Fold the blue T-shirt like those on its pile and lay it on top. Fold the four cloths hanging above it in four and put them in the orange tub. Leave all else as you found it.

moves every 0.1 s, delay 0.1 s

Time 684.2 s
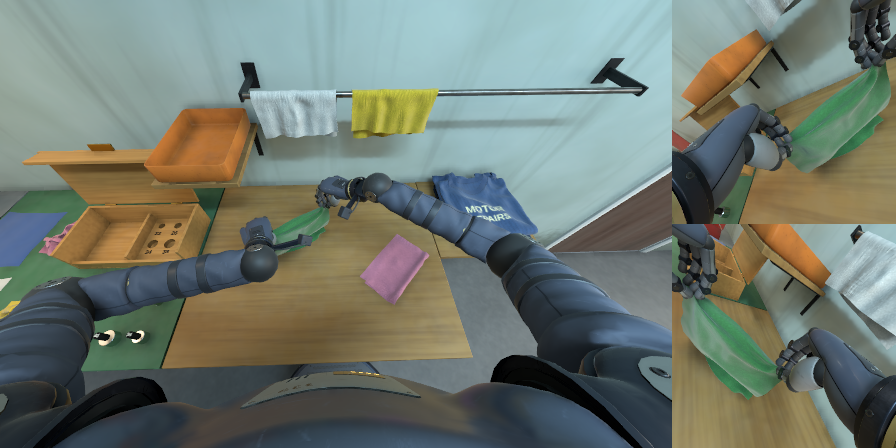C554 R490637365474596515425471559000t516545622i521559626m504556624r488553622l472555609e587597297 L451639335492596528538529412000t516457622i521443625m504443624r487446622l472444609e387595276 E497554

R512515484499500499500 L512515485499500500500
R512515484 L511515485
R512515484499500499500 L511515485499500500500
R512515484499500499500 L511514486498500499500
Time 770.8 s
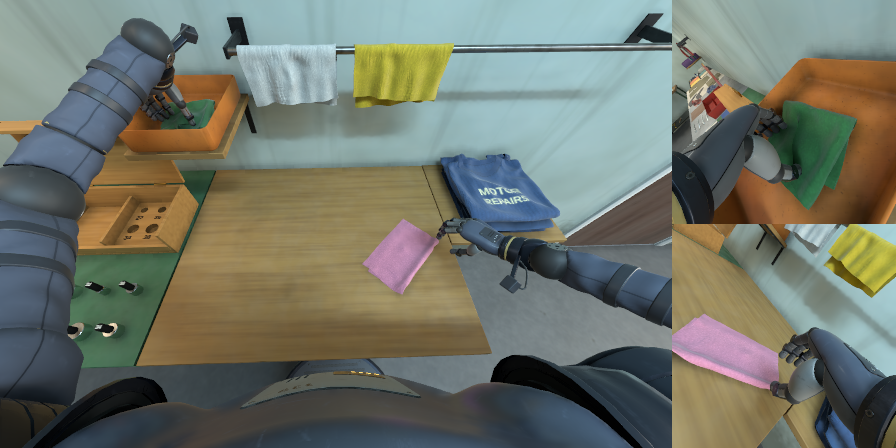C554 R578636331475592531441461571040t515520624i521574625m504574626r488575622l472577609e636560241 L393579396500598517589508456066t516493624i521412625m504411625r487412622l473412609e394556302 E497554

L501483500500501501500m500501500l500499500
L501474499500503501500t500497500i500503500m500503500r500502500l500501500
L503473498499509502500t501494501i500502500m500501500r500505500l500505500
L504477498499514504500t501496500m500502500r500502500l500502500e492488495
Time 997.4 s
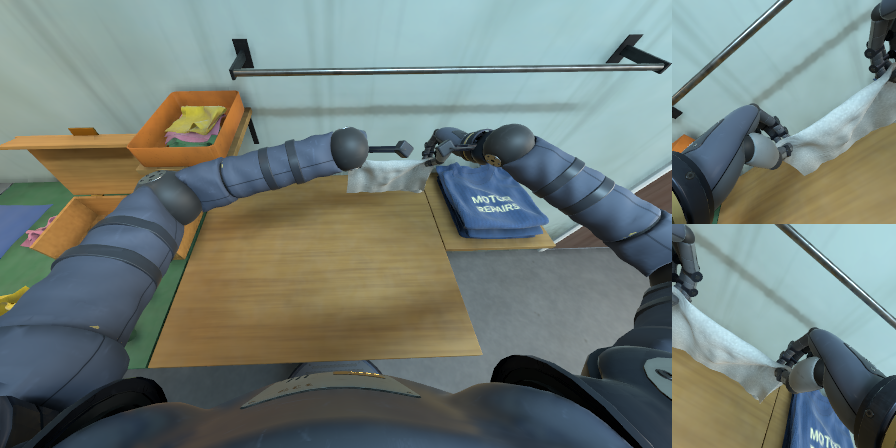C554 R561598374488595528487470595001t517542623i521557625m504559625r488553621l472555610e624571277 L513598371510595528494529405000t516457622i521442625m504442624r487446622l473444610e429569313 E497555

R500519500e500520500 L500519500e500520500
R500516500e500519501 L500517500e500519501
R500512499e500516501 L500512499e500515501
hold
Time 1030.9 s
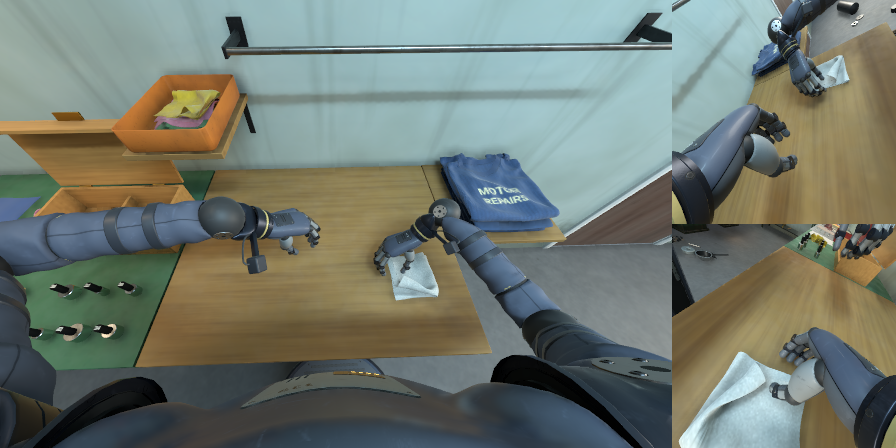C554 R541655318501596471400500496044t515518624i521577625m504576625r488577622l472579609e599612267 L478621321509599505414510451031t515476625i521431626m504430625r487430622l472427610e377564283 E497554

R499499490
R499499491
R499498491
R500496491
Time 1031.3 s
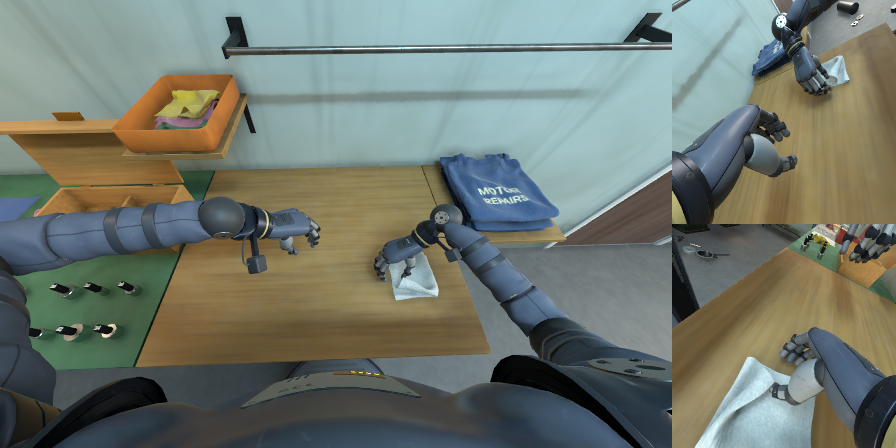C554 R541655314502596471400501496044t515518624i521577625m504576625r488577622l472579609e601612263 L478621321509599505414510451031t515476625i521431626m504430625r487430622l472427610e376564283 E497554

R499495490
R499495491
R499496491
R499496491
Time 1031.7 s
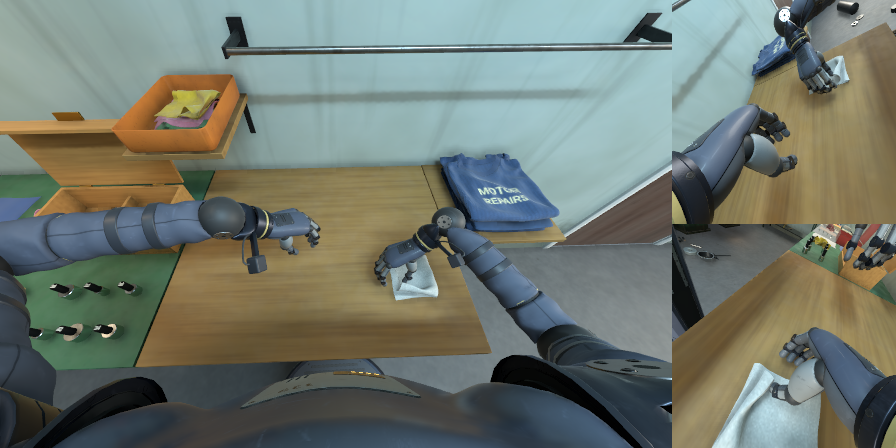C554 R541653310502596471400501496044t515518624i521577625m504576625r488577622l472579609e603612260 L478621321509599505414510451031t515476625i521431626m504430625r487430622l472427610e376564283 E497554

R499497491
R499498491
R498500490
R498500490
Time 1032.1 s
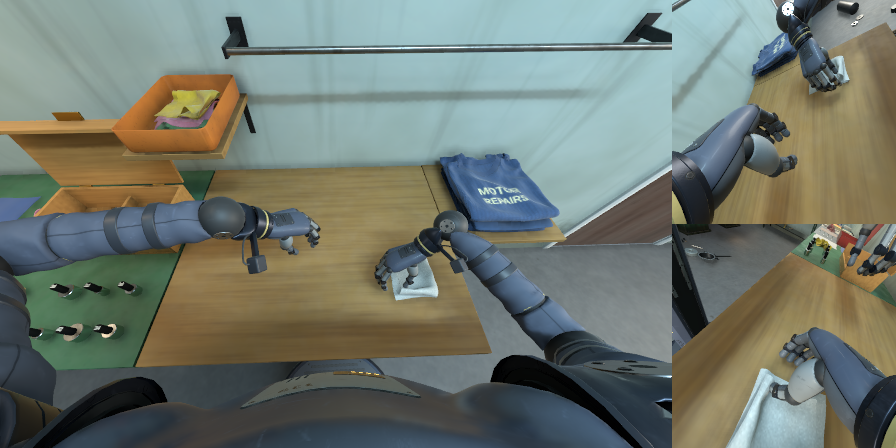C554 R540652306502596471400501496044t515518624i521577625m504576625r488577622l472579609e604611258 L478621321509599505414510451031t515476625i521431626m504430625r487430622l472427610e376564283 E497554

R499500490
R499500490
R499501491
R500501493
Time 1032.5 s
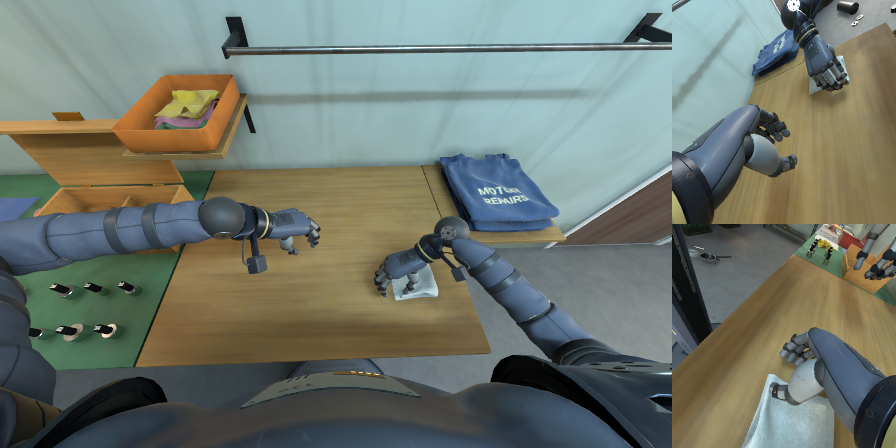C554 R540652301502596471400501496044t515518624i521577625m504576625r488577622l472579609e606611254 L478621321509599505414510451031t515476625i521431626m504430625r487430622l472427610e376564283 E497554

R500502494
R500501496
hold
hold
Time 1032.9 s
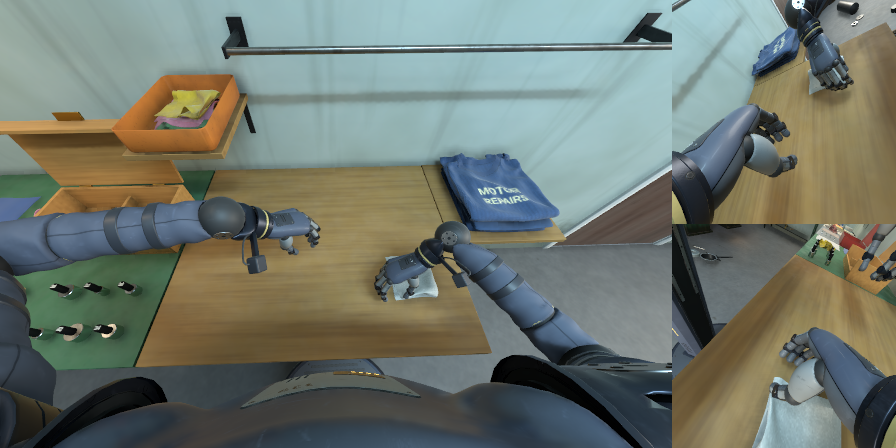C554 R540653299502596471400501496044t515518624i521577625m504576625r488577622l472579609e607611253 L478621321509599505414510451031t515476625i521431626m504430625r487430622l472427610e376564283 E497554

hold
R500495498
R500489497
R502482498
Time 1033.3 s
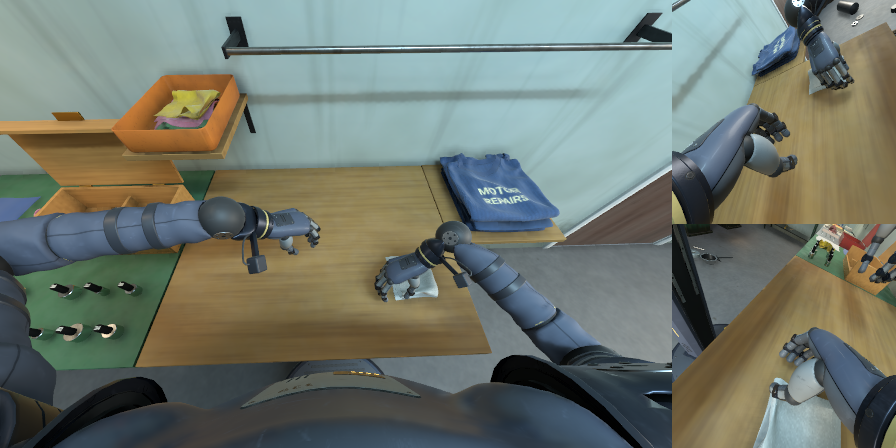C554 R539650298502596471400500496044t515518624i521577625m504576625r488577622l472579609e607610253 L478621321509599505414510451031t515476625i521431626m504430625r487430622l472427610e376564283 E497554

R504477500501500501500
R506476503502500502500
R508478506504500502500
R509481508505500502500e506494499
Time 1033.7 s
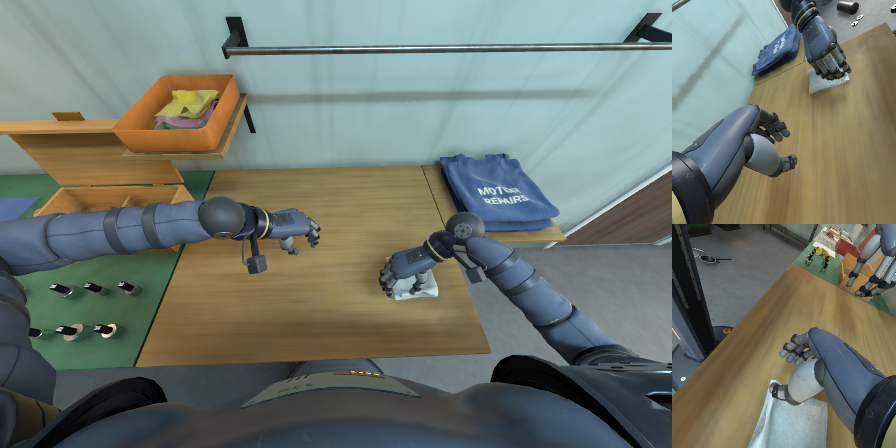C554 R541642299500596473400499496044t515518624i521577625m504576625r488577622l472579609e610608253 L478621321509599505414510451031t515476625i521431626m504430625r487430622l472427610e377564283 E497554

R509484508504500503500
R507489507503500502500
R505493506503500501500
R502496503
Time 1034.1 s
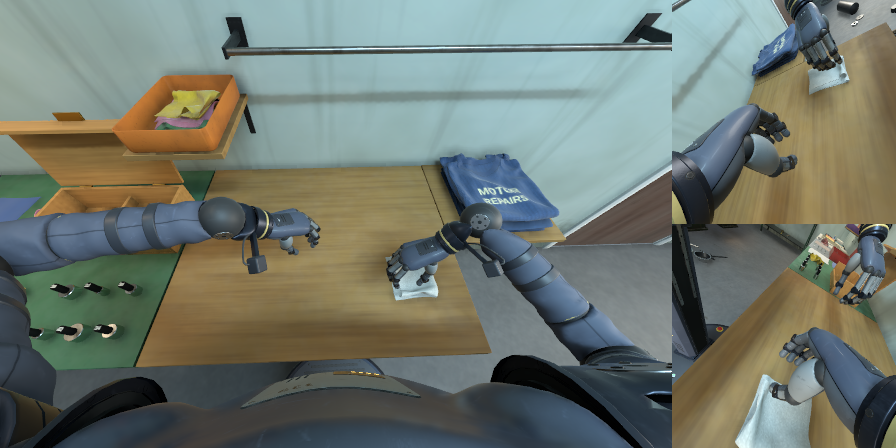C554 R545636303497598480400496496044t515518624i521577625m504576625r488577622l472579609e612605253 L478621321509599505414510451031t515476625i521431626m504430625r487430622l472427610e376564283 E497554

hold
hold
R507496505501503501500
R515492512502506501500t501501500r500499500l500499500
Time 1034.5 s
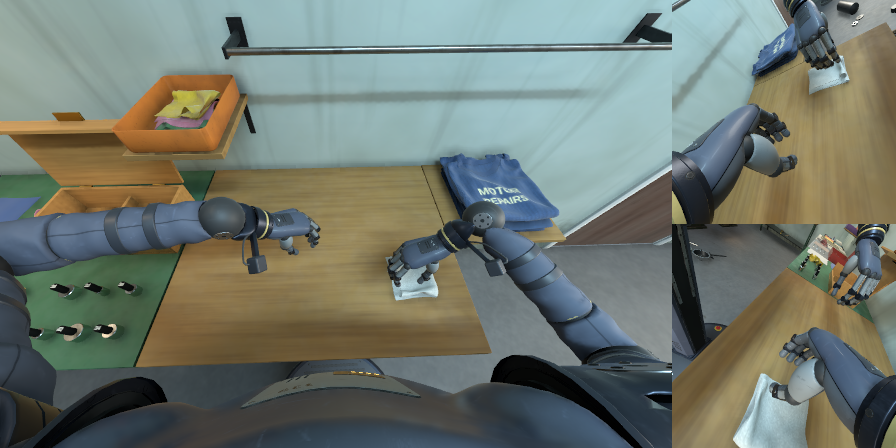C554 R545635304496598481400496496044t515518624i521577625m504576625r488577622l472579609e613605253 L478622321509599505414510451031t515476625i521431626m504430625r487430622l472427610e377564283 E497554

R524487518502508502500i500499500m500499500
R530484523503511502500t500501500i500501500m500501500
R533483526504512502500t500505499i500498500m500500501
R533483526504512502500t500501500m500499500r500499500l500499500e508491497
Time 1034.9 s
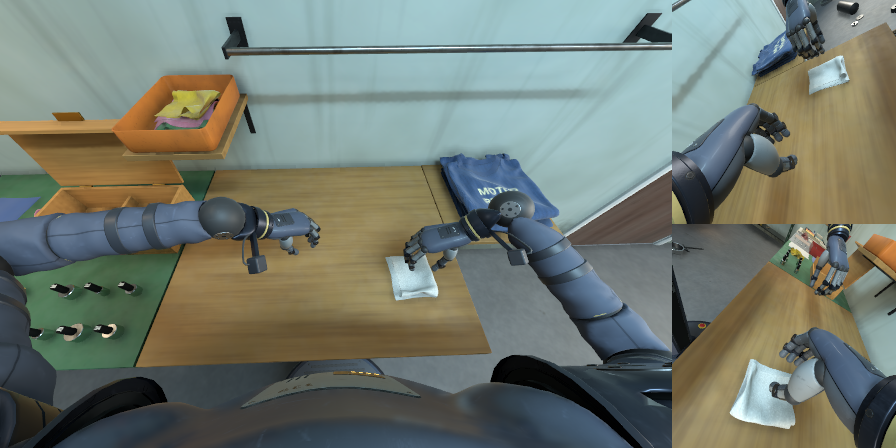C554 R558628314491599487401492512042t515519624i521576625m504577625r488576622l472578609e618599251 L478621321509599505414510451031t515476625i521431626m504430625r487430622l472427610e376564283 E497554

R532483526503513502500t500504500m500499500e506493499
R531483527503513501500t500499501i500499500m500498500r500499500e505493501
R532484528503513501500t500503500i500499500m500499500
R531484529503513501500t500499500i500501500m500501500r500499500l500499500
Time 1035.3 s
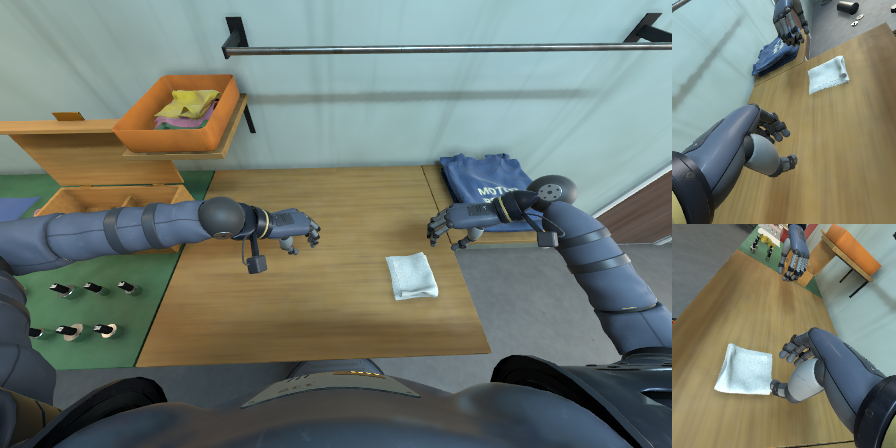C554 R572621326486599494405489530038t515521624i521574625m504575625r488575622l472577609e620596251 L478621321509599505414510451031t515476625i521431626m504430625r487430622l472427610e376564283 E497554

R531485529503513501500t500499500i500499500m500499500
R531485529503513501500t500499500i500500501m501500500r500499500
R530486530503514501500t500499500i500499500m500498500
R530486530503514501500m500501500r500499500l500499500
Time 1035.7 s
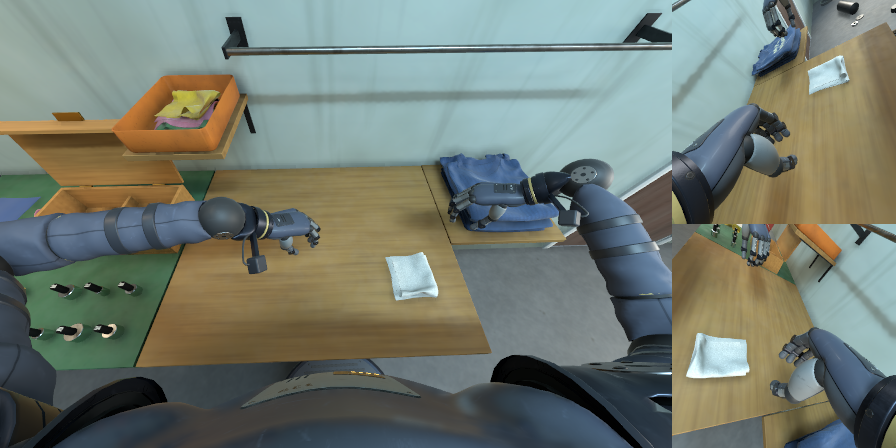C554 R583615337484599500412486546038t515521624i521574626m504575625r488574622l472577609e622594254 L478621321509599505414510451031t515476625i521431626m504430625r487430622l472427610e376564283 E497554

R530486531503514501500i500499500m500498500
R529487531503513501500m500501500e499496515
R526489528502512500500t500505500i500498500m500499500e498497515
R522490524502511500500t500500501i500499500
